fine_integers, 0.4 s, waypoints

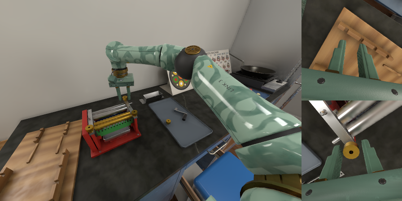R 613 -142 1064, -1 0 -100, 37 93 0, 34. L 389 342 1060, 0 1 -100, 97 26 0, 22. Base. Head -29 34. Camera 161 -43 1349, 72 -41 -57, -49 -87 0
61253,-14238,106449,-5936,-30708,-2,3446,38879,34204,105996,-19062,-24863,-71,2151,0,0,0,-5144,6002

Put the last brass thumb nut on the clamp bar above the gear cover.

61166,-14427,108289,-5720,-30745,7,3446,38868,34205,106005,-19064,-24865,-73,2151,1,0,1,-5128,6002
